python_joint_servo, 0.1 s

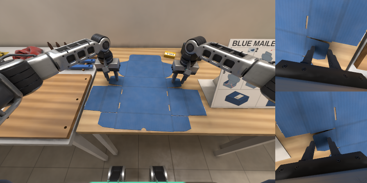R joints 67 35 -75 70 75 -84 37, 537 -221 29, 0 5 -100, 5 100 5, 41. L joints 70 22 -78 61 74 -83 35, 556 140 29, 0 -6 -100, 5 100 -6, 41. Torso joints 407. Base. Head 0 52. Camera 115 0 473, 62 0 -79, 0 -100 0
right.servo_j([1.175, 0.606, -1.309, 1.227, 1.301, -1.458, 0.641])
right.gripper.move(0.041)
left.servo_j([1.226, 0.376, -1.360, 1.059, 1.300, -1.449, 0.605])
left.gripper.move(0.041)
torso.move(0.407)
base.move(0.000, 0.000, 0.000)
head.move(0.000, 0.905)

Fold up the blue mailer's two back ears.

right.servo_j([1.201, 0.598, -1.293, 1.252, 1.318, -1.492, 0.663])
right.gripper.move(0.040)
left.servo_j([1.251, 0.371, -1.343, 1.088, 1.316, -1.482, 0.627])
left.gripper.move(0.040)
